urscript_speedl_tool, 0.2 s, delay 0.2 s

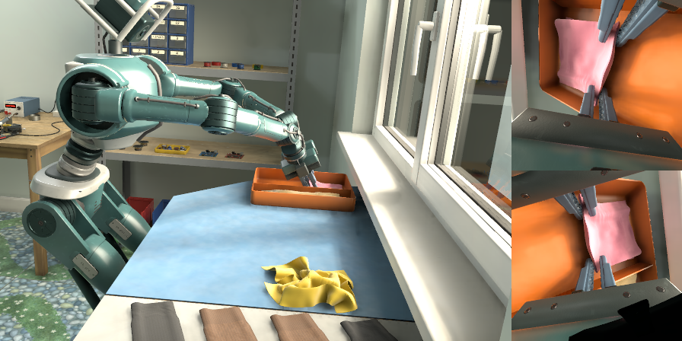R 204 475 1494, 47 84 27, 88 -47 -5, 12. L 210 476 1584, 46 88 -9, -89 46 5, 10. Base. Camera 1242, 2 28 96, 100 -6 0

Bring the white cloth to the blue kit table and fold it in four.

speedl(in_tool([0.005, -0.023, -0.014, 0.34, 0.02, 0.12]), a=5) # right
rq_move(182) # right
speedl(in_tool([0.001, 0.023, -0.015, -0.36, -0.02, -0.01]), a=5) # left
rq_move(184) # left
set_base([0.000, 0.000, 0.00])
